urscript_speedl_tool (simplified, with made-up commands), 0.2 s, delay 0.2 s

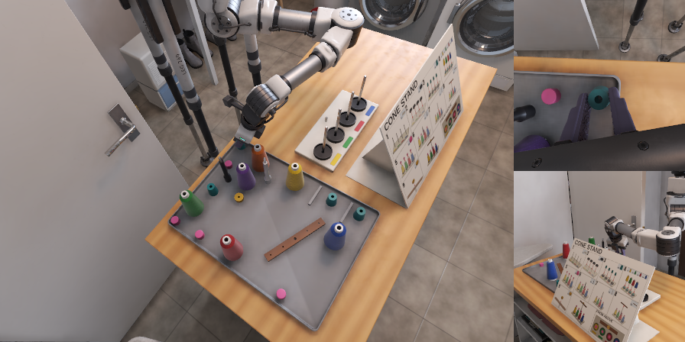R -133 767 560, -39 91 14, 35 0 94, 24. Base. Camera 820, -9 86 50, 99 11 0

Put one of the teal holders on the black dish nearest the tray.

speedl(in_tool([-0.028, 0.173, -0.151, -0.27, -0.02, 0.55]), a=5)
rq_move(255)
set_base([0.000, 0.000, 0.00])
